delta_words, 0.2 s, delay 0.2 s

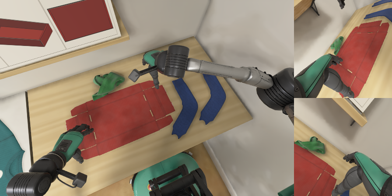R 16 462 293, 0 100 0, -38 0 93, 96, tips 15 -12 123, 21 106 124, 4 106 125, -13 107 122, -28 104 102. L -238 562 35, 0 100 -1, -13 -1 -99, 96, tips 15 12 123, 21 -106 124, 4 -106 125, -13 -107 122, -28 -104 102. Base. Camera 676, 0 93 38, 100 0 0

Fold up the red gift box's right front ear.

R right 0 tipaway 0 L right 16 down 10 away 33 cw 16 B500500500
